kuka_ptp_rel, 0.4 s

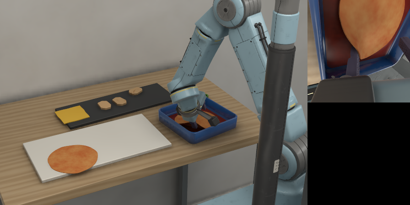R joints -15 25 6 133 -77 40 37, 452 43 35, 27 -42 -87, 48 -73 50, 66. Torso joints 503. Camera -763 842 888, 78 -41 -47, -47 -88 -1

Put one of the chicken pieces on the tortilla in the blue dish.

PTP_REL {A1 -0.45, A2 -4.75, A3 2.77, A4 -0.73, A5 6.78, A6 4.81, A7 -8.03}
